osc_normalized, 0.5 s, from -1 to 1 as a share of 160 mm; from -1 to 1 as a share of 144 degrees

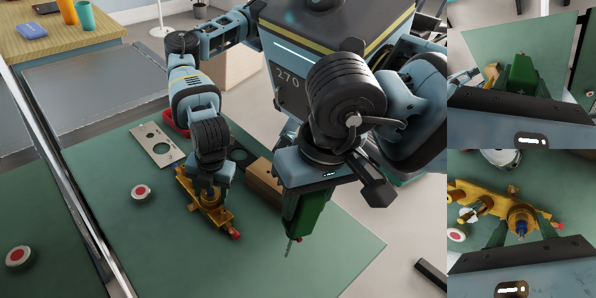R 501 78 907, 0 -1 -100, -56 83 -1, 60. L 499 327 1137, -1 0 -100, 93 -37 -1, 42. Base. Camera 767 456 1517, -45 -56 -69, -79 61 2

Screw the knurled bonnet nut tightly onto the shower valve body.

[0.002, 0.002, 0.001, 0.000, 0.001, 0.156, 0.28, 0.000, 0.000, 0.000, 0.000, 0.000, 0.000, 0.46, 0.000, 0.000, 0.000]
